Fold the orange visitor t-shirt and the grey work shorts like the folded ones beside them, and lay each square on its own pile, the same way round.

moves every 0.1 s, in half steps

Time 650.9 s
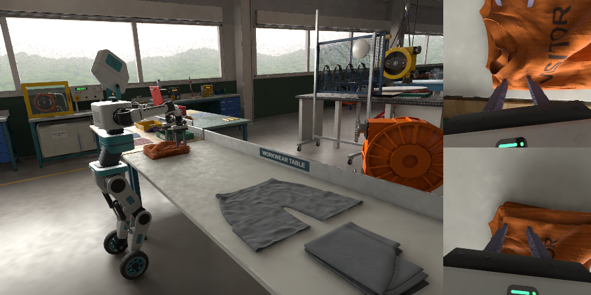C514 R408636816500600500415500448053e404548743 L382635853500600500426500433053e308554860

R500506500 L500510500
R500506500 L500510500
R500504500 L500510500
R500504500 L500512500
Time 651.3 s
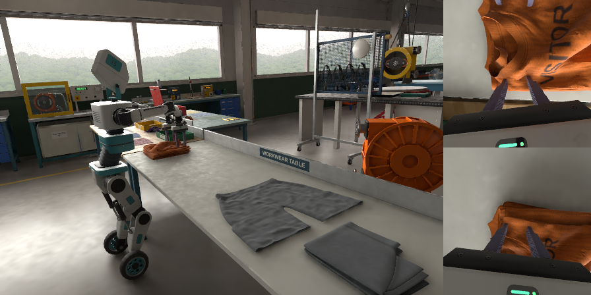C514 R408637816500600500415500448053e404549744 L381637853500600500426500433053e308555860

R500506500
R500506500 L500506502
L500506502
R500506500 L500508502
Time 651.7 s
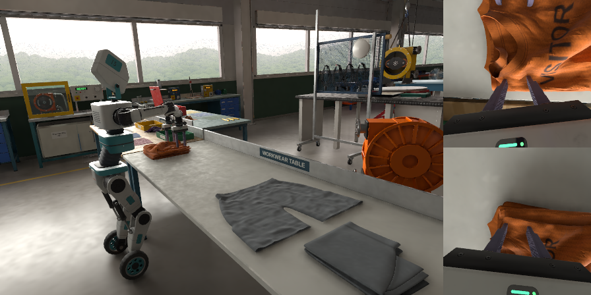C514 R408637815500600500415500448053e404549744 L382637853500600500426500433053e308556860

hold
L500508502
R500506500500500500495 L500508502500500500495
R498506500
R497506497500500500490 L500510502500500500490
